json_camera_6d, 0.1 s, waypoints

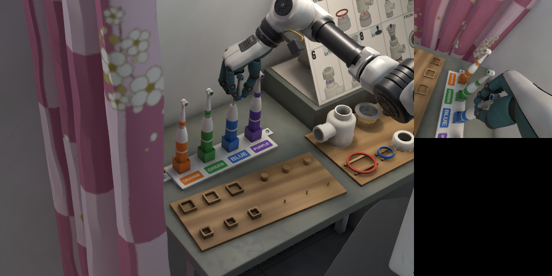R 72 -102 1549, -4 76 65, -98 10 -18, 4, tips 15 36 124, 25 54 126, 6 56 125, -10 43 56, -22 42 51. Base. Camera 1930, 4 -75 -66
{"arm": {"position": [0.072, -0.102, 1.549], "rotation": [0.197, 0.639, -0.743, -0.980, 0.097, -0.175], "gripper": 0.004, "thumb": [0.015, 0.036, 0.124], "index": [0.025, 0.054, 0.126], "middle": [0.006, 0.056, 0.125], "ring": [-0.010, 0.043, 0.056], "little": [-0.022, 0.042, 0.051]}, "base": [0.000, 0.000, 0.000]}

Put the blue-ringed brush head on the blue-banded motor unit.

{"arm": {"position": [0.061, -0.108, 1.566], "rotation": [0.197, 0.643, -0.740, -0.980, 0.099, -0.174], "gripper": 0.000, "thumb": [0.018, 0.050, 0.120], "index": [0.022, 0.047, 0.123], "middle": [0.006, 0.050, 0.122], "ring": [-0.010, 0.043, 0.056], "little": [-0.021, 0.041, 0.052]}, "base": [0.000, 0.000, 0.000]}
